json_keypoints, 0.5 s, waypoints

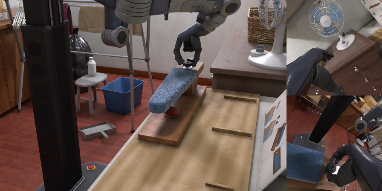R 461 -21 147, 0 0 -100, -96 28 1, 33, tips 15 23 124, 24 70 125, 6 71 125, -10 41 66, -21 39 59. L 323 358 242, 34 0 -94, -94 0 -34, 96, tips 15 12 123, 21 -106 124, 4 -106 125, -13 -107 122, -28 -104 102. Base. Camera 705 -1077 477, -33 86 -39, 93 36 -1
{"right": {"points": [461.8, -21.1, 266.9, 486.5, -28.1, 146.7, 435.9, -13.4, 147.0], "thumb": [14.6, 22.9, 124.2], "index": [23.8, 70.4, 125.4], "middle": [5.8, 70.6, 124.9], "ring": [-9.6, 40.5, 65.6], "little": [-21.2, 39.2, 58.9]}, "left": {"points": [282.1, 357.7, 355.2, 268.4, 358.2, 222.6, 377.4, 357.9, 262.1], "thumb": [15.0, 12.0, 123.1], "index": [21.1, -105.7, 124.2], "middle": [4.0, -106.2, 125.3], "ring": [-12.6, -106.9, 121.5], "little": [-28.2, -104.4, 102.2]}, "base": [0.0, 0.0, 0.000]}

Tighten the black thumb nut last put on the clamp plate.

{"right": {"points": [462.0, -21.9, 266.3, 482.8, -28.0, 146.2, 441.1, -15.5, 146.3], "thumb": [14.6, 27.9, 124.2], "index": [23.8, 65.2, 125.4], "middle": [6.4, 66.4, 124.9], "ring": [-9.6, 40.6, 65.3], "little": [-21.1, 39.2, 59.4]}, "left": {"points": [282.2, 356.9, 355.4, 268.6, 357.6, 222.8, 377.6, 357.2, 262.3]}}
